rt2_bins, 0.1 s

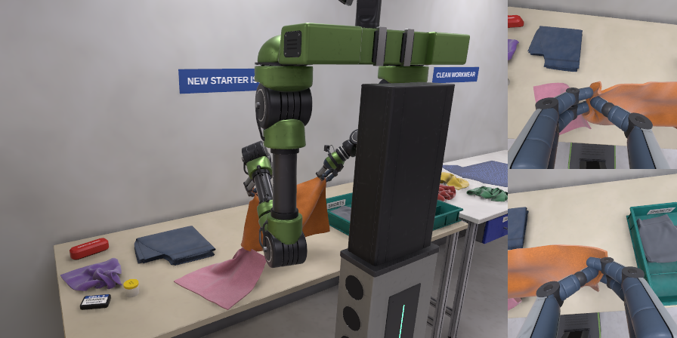R 445 -254 340, 59 0 -81, -1 -100 0, 0, tips 0 0 139, 12 1 143, -12 8 146. L 448 81 343, 59 0 -81, -1 -100 0, 0, tips 0 6 141, 12 -7 144, -12 -9 145. Base. Camera -690 756 815, 83 -49 -28, -51 -86 0

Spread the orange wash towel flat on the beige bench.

0 128 128 128 128 128 128 255 128 128 128 128 128 128 128 128 128 128 128 128 128 128 128 255 128 128 128 128 128 128 128 128 128 127 124 128
